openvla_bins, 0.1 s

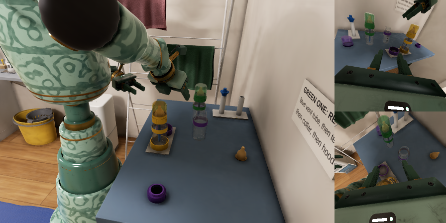R 34 -60 722, 34 40 85, 84 28 -47, 64. L -130 -97 958, 74 46 -48, -65 36 -67, 40. Base. Camera 502, 2 -88 -48

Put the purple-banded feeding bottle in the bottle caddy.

143 131 137 126 137 134 182 128 128 128 128 128 128 92 128 128 128
